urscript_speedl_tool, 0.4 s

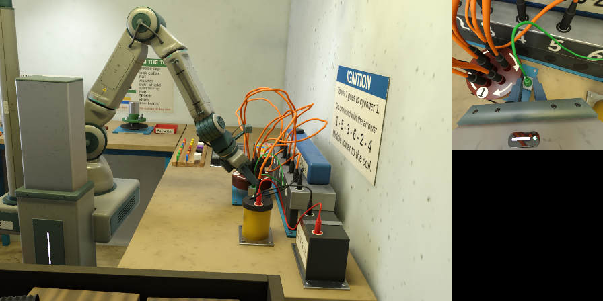R 99 424 1253, 59 77 24, 38 0 -92, 21. Base. Camera 512, 1 26 97, 100 -4 0

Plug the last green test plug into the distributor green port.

speedl(in_tool([0.001, -0.001, -0.012, 0.00, 0.00, 0.00]), a=5)
rq_move(217)
set_base([0.000, 0.000, 0.000])
